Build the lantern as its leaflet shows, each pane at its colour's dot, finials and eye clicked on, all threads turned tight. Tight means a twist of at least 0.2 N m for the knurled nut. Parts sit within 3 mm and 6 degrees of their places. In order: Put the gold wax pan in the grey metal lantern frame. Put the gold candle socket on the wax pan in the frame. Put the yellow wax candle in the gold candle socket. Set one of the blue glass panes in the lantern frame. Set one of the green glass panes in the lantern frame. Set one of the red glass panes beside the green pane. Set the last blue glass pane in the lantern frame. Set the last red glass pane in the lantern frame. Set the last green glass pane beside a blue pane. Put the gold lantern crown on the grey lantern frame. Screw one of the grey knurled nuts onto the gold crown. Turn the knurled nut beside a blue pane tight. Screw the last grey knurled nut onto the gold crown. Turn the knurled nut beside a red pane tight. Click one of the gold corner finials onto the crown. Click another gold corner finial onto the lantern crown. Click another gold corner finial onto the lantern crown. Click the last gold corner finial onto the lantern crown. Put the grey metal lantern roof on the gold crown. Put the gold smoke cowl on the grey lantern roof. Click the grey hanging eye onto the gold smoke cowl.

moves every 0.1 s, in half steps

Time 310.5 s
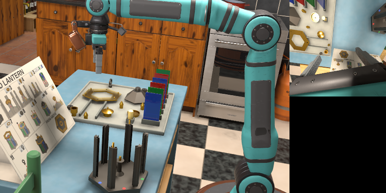C524 R464620581500600500520500402110

R502498498
E500491
E500468
E500436
E500402
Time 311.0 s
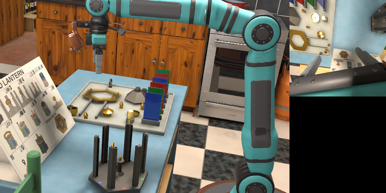C524 R464620581500600500520500402110

E500376
E500361
E499360
E499373
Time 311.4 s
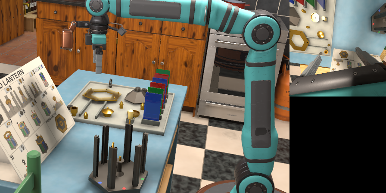C524 R464620581500600500520500402110

E500398
E500434
hold
hold
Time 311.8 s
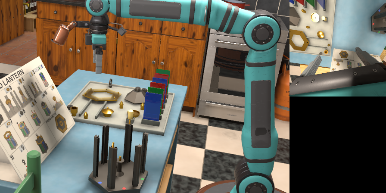C524 R464620581500600500520500402110

hold
hold
hold
hold
R511500508500510500487
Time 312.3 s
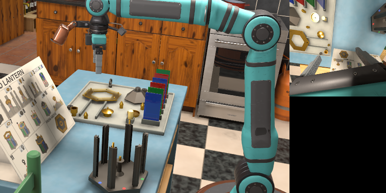C524 R464620581500600500519500402107

R521502518500522500500
R532506533500538500500
R544508543500550500500
R553512551500562500500
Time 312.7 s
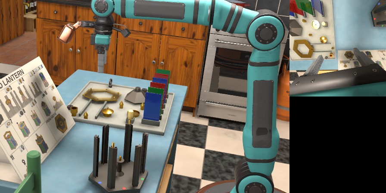C524 R469622586500600499497499400097

R559514559502568500500
R563516563502574500500
R563516566502576500500
R565516564500576500500
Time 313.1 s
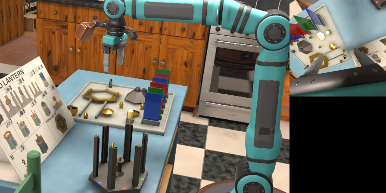C524 R478625596500600500460500408097

R565516566500576500500
R565516564503576501500
R564522564503574500500
R563532562503572500500
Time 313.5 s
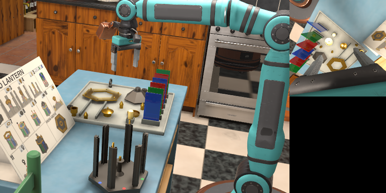C524 R490629608499600500421499439097

R558544558501566498500
R545552544501550498500
R528552527501532498500
R517544512500516500500
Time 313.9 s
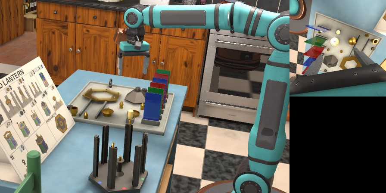C524 R497637615500600500407500463097

R508534506
R504520501502502501500
hold
R503502499
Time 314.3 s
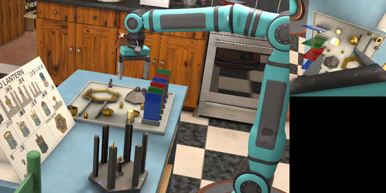C524 R497641616500600500406500465097

hold
R503498499
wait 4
R503496497
hold
hold
R503506497
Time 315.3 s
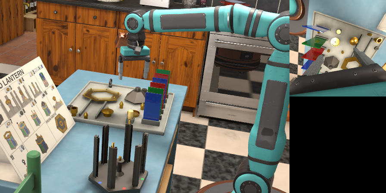C524 R497641616500600500406500465097

R503520499
R503540499
R503558499
R503588499
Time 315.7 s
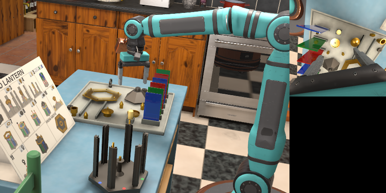C524 R497649616500600500406500465097

R503614499
R503632499
R503634499
R503614499
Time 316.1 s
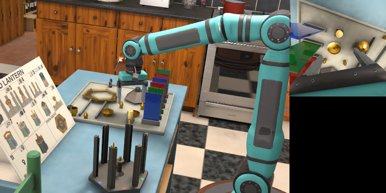C524 R497670616500600500406500465097

R503586497
R503558497
R503538499
R503524499
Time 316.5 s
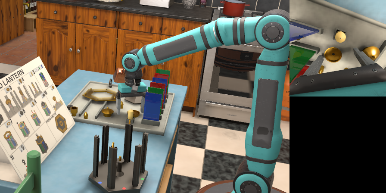C524 R497681616500600500406500465097

hold
hold
hold
R503498499500500500460
